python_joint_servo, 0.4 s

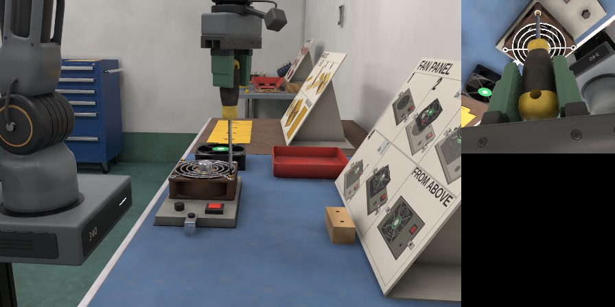R joints 7 3 99 0 79 28, 443 -47 231, -1 1 -100, -58 -81 0, 31. Torso joints 399. Base. Camera 503 -768 288, -8 97 -25, 100 9 1
arm.servo_j([0.126, 0.049, 1.730, 0.005, 1.377, 0.492])
arm.gripper.move(0.031)
torso.move(0.399)
base.move(0.000, 0.000, 0.000)

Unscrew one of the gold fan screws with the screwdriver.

arm.servo_j([0.126, 0.048, 1.743, 0.000, 1.366, 0.053])
arm.gripper.move(0.022)
